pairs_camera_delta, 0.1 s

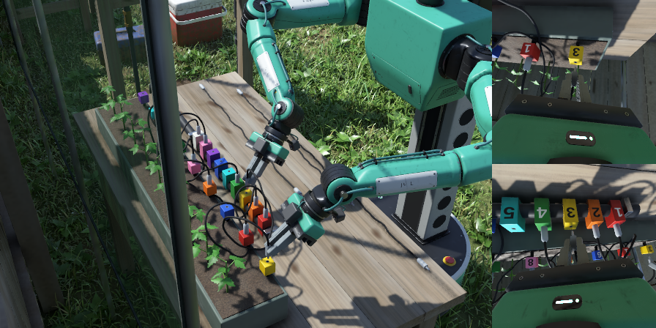R 11 41 1600, -50 87 5, 70 43 -57, 11. L 59 186 1296, -67 68 28, 28 59 -76, 11. Base. Camera 1123, -1 -79 -61

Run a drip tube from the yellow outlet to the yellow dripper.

R: position x=-2 y=+2 z=+3 grip=-11 | L: position x=-1 y=+1 z=+2 grip=-11 | base forward=+0 left=+0 turn_left=+0.0
